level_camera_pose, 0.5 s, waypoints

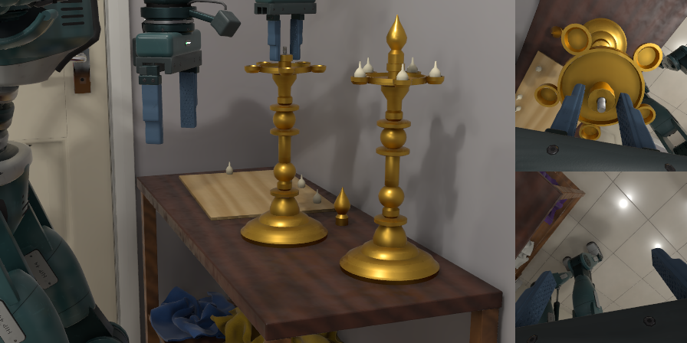R -110 179 1068, 0 100 0, -27 1 -96, 110. L 51 129 1569, -1 100 0, -79 0 -61, 38. Base. Camera 1199, 0 22 98, 100 0 0
R472545517500600500473501404110 L513532642499600500421500439038 B500500500

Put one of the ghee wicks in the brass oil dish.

R472545517500600500474500403110 L513532642500600499503499400038
